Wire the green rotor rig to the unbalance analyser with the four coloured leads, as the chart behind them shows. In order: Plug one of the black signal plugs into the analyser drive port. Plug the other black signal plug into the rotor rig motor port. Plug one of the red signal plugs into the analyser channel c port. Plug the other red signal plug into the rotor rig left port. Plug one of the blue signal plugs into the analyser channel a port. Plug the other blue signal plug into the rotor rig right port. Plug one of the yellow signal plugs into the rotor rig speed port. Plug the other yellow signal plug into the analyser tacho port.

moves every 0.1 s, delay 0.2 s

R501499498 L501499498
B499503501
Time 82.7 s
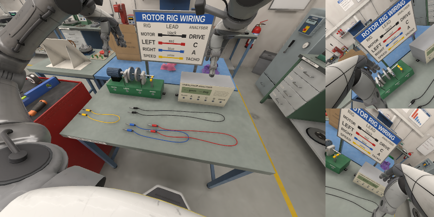C547 R544547346500600500527500596104t509490633i525612635m507613635r489613631e617510290 L450545379500600500473500404104t509510633i525388635m506387635r489387631e377544320

B498510505
B496520510
B494530514
B491539518
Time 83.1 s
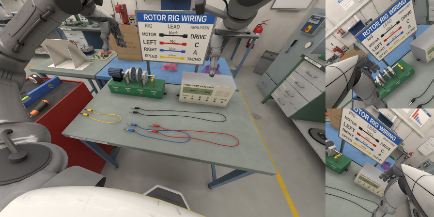C547 R543547346499600500527500596104t509490633i525612635m507613635r489613631e617510290 L449545379500600500473500404104t509510633i525388635m506387635r489387631e377544320

B489547522
B488553525
B487558528
B486561529
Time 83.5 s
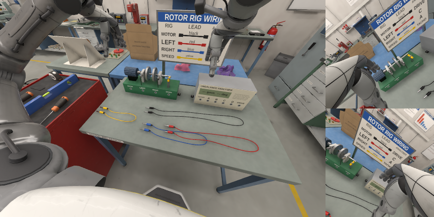C547 R543547346500600500527500596104t509490633i525612635m507613635r489613631e620509289 L449545379500600500473500404104t509510633i525388635m506387635r489387631e380544320

B485562530
B485562530
B486560529
B487556527
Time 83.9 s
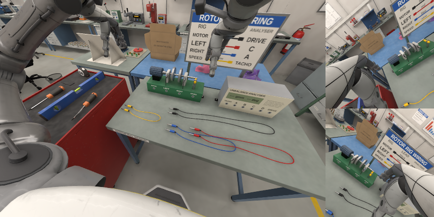C547 R544547346500600500527500596104t509490633i525612635m507613635r489613631e622509288 L450545379500600500473500404104t509510633i525388635m506387635r489387631e382544320

B489550524
B490544521
B492536517
B494527513
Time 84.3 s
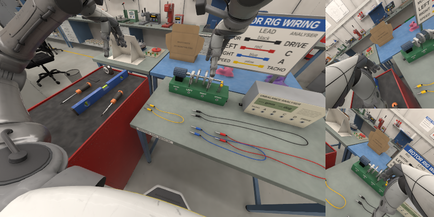C547 R544547346500600500528500596104t509490633i525612635m507613635r489613631e622510289 L450545379500600500473500404104t509510633i525388635m506387635r489387631e382544321

B497517508
hold
hold
hold
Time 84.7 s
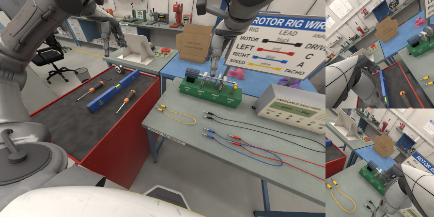C547 R545547346500600500528500596104t509490633i525612635m507613635r489613631e620510290 L451545379501600500472500404104t509510633i525388635m506387635r489387631e379544320

hold
hold
hold
hold
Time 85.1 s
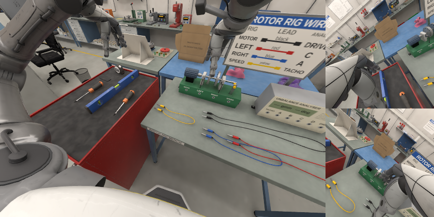C547 R544547346500600500527500596104t509490633i525612635m507613635r489613631e617510290 L450545379500600500473500404104t509510633i525388635m506387635r489387631e376544320

hold
hold
hold
hold
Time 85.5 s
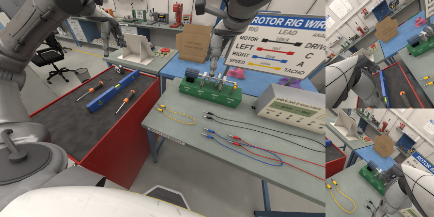C547 R544547346500600500528500596104t509490633i525612635m507613635r489613631e618510290 L450545379500600500473500404104t509510633i525388635m506387635r489387631e377544320

Ri499500500m500493500r500499500
Ri496500500m499472494r499479500
Ri493500500m499446474r499445485
Ri493500499m500446451r500437458
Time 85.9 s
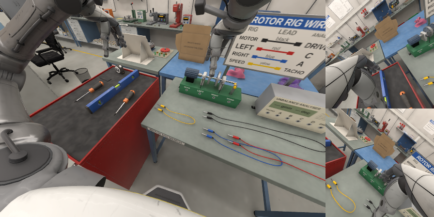C547 R544547346500600500527500596104t509490633i524612635m506608635r489612631e617510290 L450545379500600500473500404104t509510633i525388635m506387635r489387631e377544320

Rr501457444
Ri498502499r502485458
hold
Rm501499494r501500494
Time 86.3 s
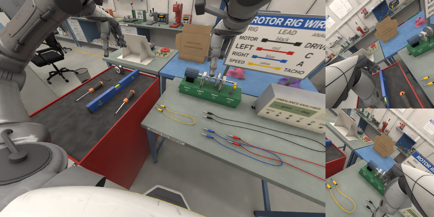C547 R544547346500600500528500596072t509490633i517608636m506548588r488543582e617510290 L450545379500600500473500404104t509510633i525388635m506387635r489387631e377544320

R502501499t501504501i499500500
R508512499501500502500t501507501i500496500m500500496
R516525500502500505500t502509500i500493500
R524537501502500507500t501510500i500491500
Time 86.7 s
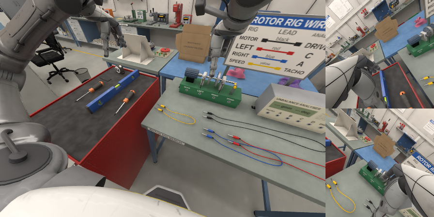C547 R544548346500600500527500596069t509492634i516609635m507547581r490543571e618510290 L450545379500600500473500404104t509510633i525388635m506387635r489387631e377544320

R530546502503501509500t502510500i500491500
R532552502503501510500t502510497i500490497
R532555502503501510500t502511493i500489493
R532555503503501510500t503510490i500490490
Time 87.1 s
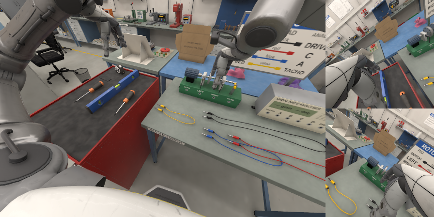C547 R554565348489599503528500596051t511505634i516597636m506547580r490543571e629522284 L450545379500600500473500404104t509510633i525388635m506387635r489387631e377544320

R533555503504500510500t502510491i500491491
R534555503504500511500t502510495i501491495
R533556502504501511500t502508498i501490498
R533556503504501510500i501490500
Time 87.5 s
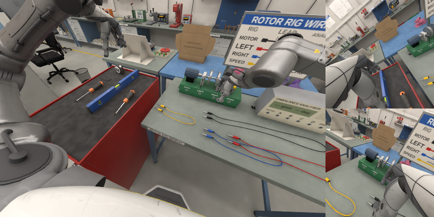C547 R567590350474596508529500596029t514519623i516582624m506547580r490543571e643539271 L450545379500600500473500404104t509510633i525388635m506387635r489387631e377544320

R533555503503501510500t500503500i500495500
R530551503503501510500t501503500i501495500
R527545502503501509500t501505500i501496500
R521534502503501506500
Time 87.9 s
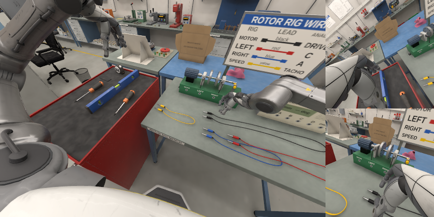C547 R581614352460591512529501596018t516525622i517573624m506547580r490543571e650554257 L450545379500600500473500404104t509510633i525388635m506387635r489387631e377544320

R514523501503501504500t501505500i500498500e500511495
R507512500t500502500i500497499
Rt501507498i501492497m500500498r500501498
Rt500501500i500499500m501500500r500501500
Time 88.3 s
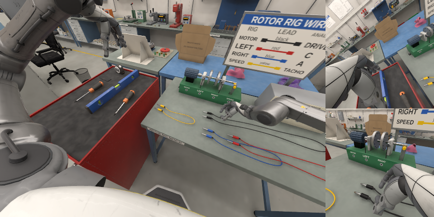C547 R588627353452587515530500595011t516531622i518569624m506547580r490543571e651562251 L450545379500600500473500404104t509510633i525388635m506387635r489387631e376544320

Ri499502501m500500501
hold
hold
R499498499
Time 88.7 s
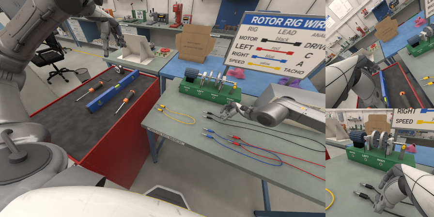C547 R588628353453587516530500595008t517533622i518567624m507547580r490544571e651562250 L450545379500600500473500404104t509510633i525388635m506387635r489387631e377544320

hold
hold
hold
R491505502500501500500
R482512505500502500500
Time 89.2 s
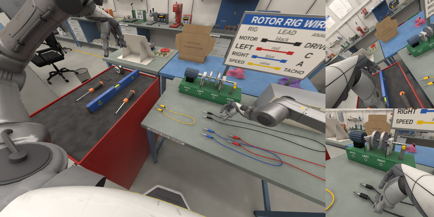C547 R588627353453587516530500595009t517533622i518568624m507547580r490544571e651562250 L450545379500600500473500404104t509510633i525388635m506387635r489387631e377544320

R477518507500502500500
R477519507500502500500
R483519505
R490517502500501500500
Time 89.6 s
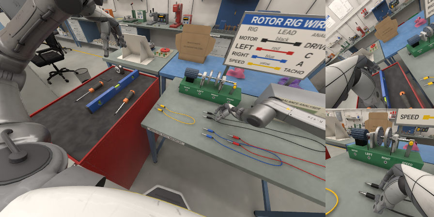C547 R581633356453586516533500595009t517533622i518568624m507547580r490544571e649567255 L450545379500600500473500404104t509510633i525388635m506387635r489387631e377544320

R495514500
R497512500
R498507499
hold
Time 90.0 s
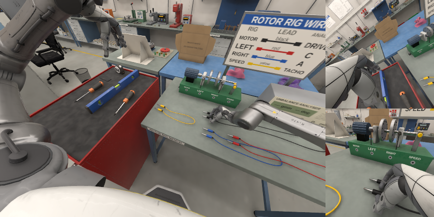C547 R577640357453586517534500594008t517533622i518567623m507547580r490544571e646575259 L450545379500600500473500404104t509510633i525388635m506387635r489387631e377544320

Ri499503501
R500505500
Rt500501500i499501501
R499506499t501505500i500498502
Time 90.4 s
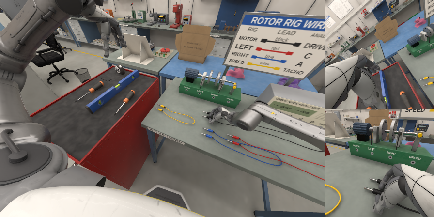C547 R577641358453586518534499594007t517533622i519565622m507547580r490544571e646576259 L450545379500600500473500404104t509510633i525388635m506387635r489387631e377544321

hold
R500506500t501505500i500498502
R500504500t500503499i501496498m500500499
R500505499t501511497i502489494m500500497r500500497
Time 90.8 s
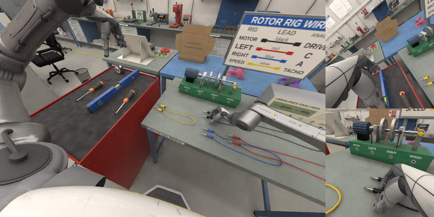C547 R576641357453586518534499594003t517536622i519563623m507547580r490544571e646576259 L450545379500600500473500404104t509510633i525388635m506387635r489387631e377544321

Rt502520493i504482489m500500496
Rt502521492i504481488r500500497
Rt502521493m500500497r500500497
Rt501520493i504481489m500500497r500500497
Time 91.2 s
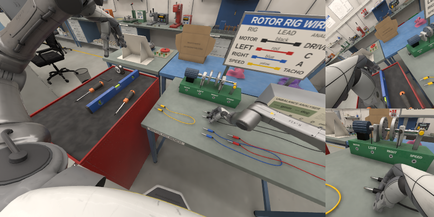C547 R576642358453586517534500594000t518538621i519561622m507547577r490544568e645576260 L450545379500600500473500404104t509510633i525388635m506387635r489387631e377544321

Rt501520493m500500497r500500497
R501502499t501520493m500500497r499500497
R501493498500503500500t501520493m500500497r499501497
R503481497500506501500t501520493m500500497r500501497
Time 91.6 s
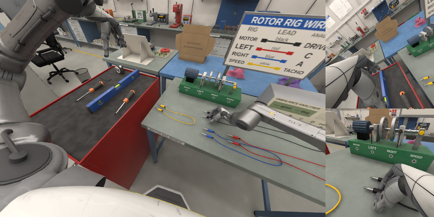C547 R576642357452586517534500594000t518538620i519561622m507547573r490544565e645576260 L450545379500600500473500404104t509510633i525388635m506387635r489387631e377544320

R510470494499509502500t501517494i504482490m500500497
R520466490498513503500t501514495i503485491m500501497r500501498
R533465485498519504500t501516494i504483490
R544466482497522505500t501519493i504481489m500501499r500501499
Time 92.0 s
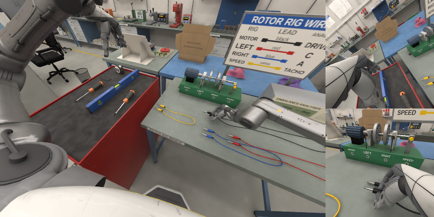C547 R578635356453586520542502591000t518538621i519561623m507547570r489545562e647573257 L450545379500600500473500404104t509510633i525388635m506387635r489387631e377544320

R552477479497521505500t501520492i504480487
R557490477497519505500t501521492i504479487
R561497476497519504500t501521492i504479487
R561500476498518504500t501521492
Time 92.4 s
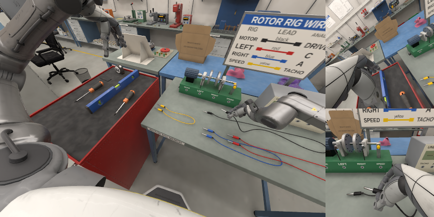C547 R599621349455583532569509572000t518538621i520561623m507548568r489546560e653564245 L450545379500600500473500404104t509510633i525388635m506387635r489387631e377544320

R559501475498517504500t501521491
R559500476498517504500t501516494i503484491m500501499e503478472
R559500477498517504500t500510496i501489494r500501499
R559500477497517503500t500509497i502491495
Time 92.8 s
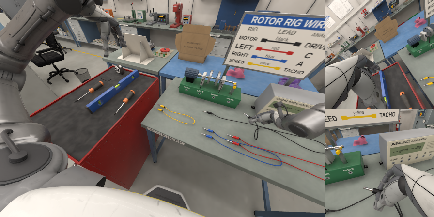C547 R626621339459582541585517551000t518538622i520560622m507548568r489546560e656555228 L450545379500600500473500404104t509510633i525388635m506387635r489387631e376544320

R559501476497518503500t500509497
R559501476498518503500t500510497
R559501476498517504500t500510497r500500501
R559500476498517504500t500510497
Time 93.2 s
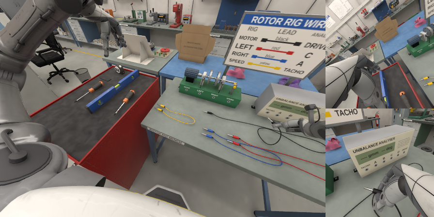C547 R652622329467581548594523526002t517537622i519561622m507549567r489547559e656546218 L450545379500600500473500404104t509510633i525388635m506387635r489387631e377544320

R559500476497518503500t500510497
R558500477497518503500t500510497
R557500478498517503500t500511496i502490495m500499501
R557501478498517503500t500514495i502488493
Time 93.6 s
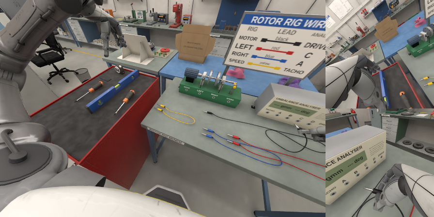C547 R679622320475581553596530500002t517537623i519561622m507549567r489547560e655542213 L450545379500600500473500404104t509510633i525388635m506387635r489387631e376544320

R552503481498517503500t501516494i503486492
R545505488498516503500t501518493i503484491
R533510501498515502500t501520492i502482489
R521515513498514502500t502521491i499481488
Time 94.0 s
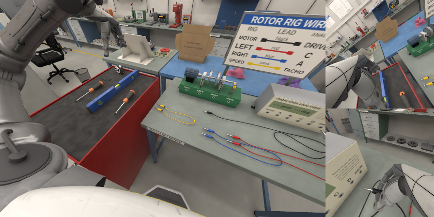C547 R703624311484582556590535475000t518538622i524560623m507548568r489547560e655545213 L450545379500600500473500404104t509510633i525388635m506387635r489387631e376544321

R512516518499512501500t502521491
R506513517499509500500t502522490i503479487
R501506510499505500500t502522490
Rt502520492i504481489
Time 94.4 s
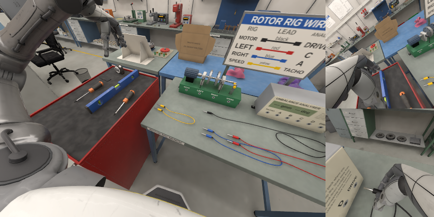C547 R713630316491582556583538458000t518538622i519560622m507548568r489547560e656554223 L450545379500600500473500404104t509510633i525388635m506387635r489387631e376544320

R499498500t501518493i503483490m500501499
Rt501512496i502488494r500500499
Rt500510497i501490495
Rt501510497
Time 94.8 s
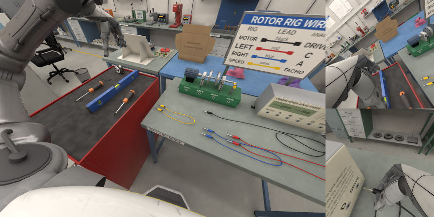C547 R713631318492583556581538456001t518538622i520560623m507549567r489547560e656557227 L450545379500600500473500404104t509510633i525388635m506387635r489387631e376544320

Rt501510496
R499498500t501510496r500500501
R501498502501499499500t501511496
R502498504t501511496
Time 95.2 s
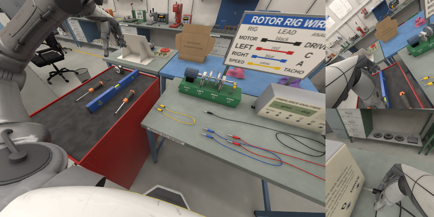C547 R713632318492583556581538456002t517537623i519561623m507549567r489547559e656557227 L450545379500600500473500404104t509510633i525388635m506387635r489387631e376544320

R502498505501499500500t501511496
R502498505501499500500t501511496
R502498505t501511497m500499501
R502498506t501511497
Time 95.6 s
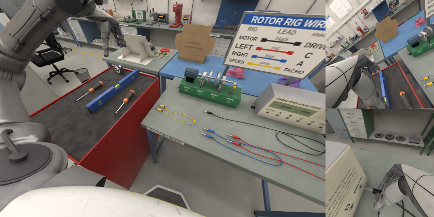C547 R715631320492582557582538457002t517537623i519561623m507549567r489547560e656558229 L450545379500600500473500404104t509510633i525388635m506387635r489387631e376544320

R502498506t501511496
R501498505t501511496
Rt501511496
Rt501511496
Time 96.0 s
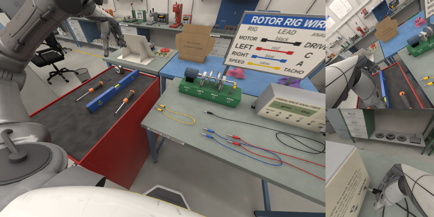C547 R716631323492582557582538458001t517537623i519561623m507548568r489547560e655559232 L450545379500600500473500404104t509510633i525388635m506387635r489387631e376544320

Rt501511496
Rt501511496
R500499501t501513495i503488493
R502499504t501514495i503487493
R502498506t501514495
R501498505t501515494i501486492
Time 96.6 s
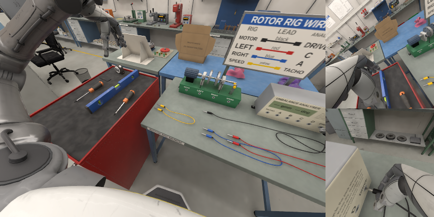C547 R716631324492582557582538457001t517537623i519561623m507548568r489547560e655560233 L450545379500600500473500404104t509510633i525388635m506387635r489387631e376544320

R500498505t502518493i501483490
R500498505t502521491i500481488
R500498505t503523490i501479486
R500499504t503526488i504477484
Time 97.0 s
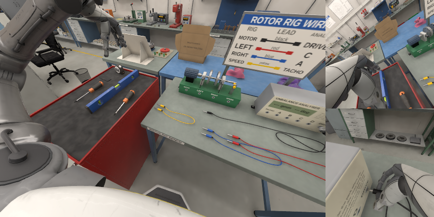C547 R717631325492582557582538457000t518538622i523560623m507548568r489547560e655561236 L450545379500600500473500404104t509510633i525388635m506387635r489387631e377544321

R500499504t503528487i505474482
R500499503501500500500t503528487
R501498503t504528487
R501498505t503528487
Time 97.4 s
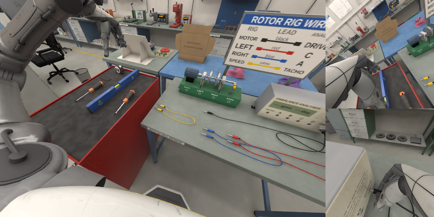C547 R718631326492582557582538457000t518538622i519560622m507548568r489547560e654561237 L450545379500600500473500404104t509510633i525388635m506387635r489387631e376544320

R502499508t504528487
R503499509t503528486
R503498510t503528487
R503498509t503529487
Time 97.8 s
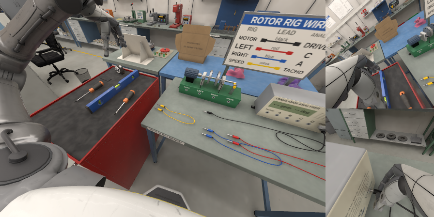C547 R719631328492582557582538458000t518538622i519560623m507548568r489547560e654562239 L450545379500600500473500404104t509510633i525388635m506387635r489387631e377544321

R502498507t503528487
R500498504t503528487
Rt503528486
Rt503528486
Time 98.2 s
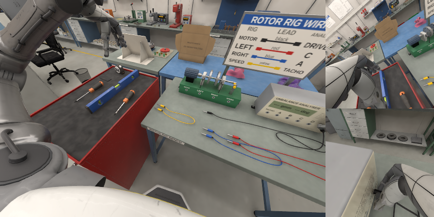C547 R720631330492582557582538458000t518538622i519560623m507548568r489547560e654563242 L450545379500600500473500404104t509510633i525388635m506387635r489387631e377544321

Rt503528486
R500498503t503528487
R499498501t503528487
R498498499t503528487
R497498498t503528486
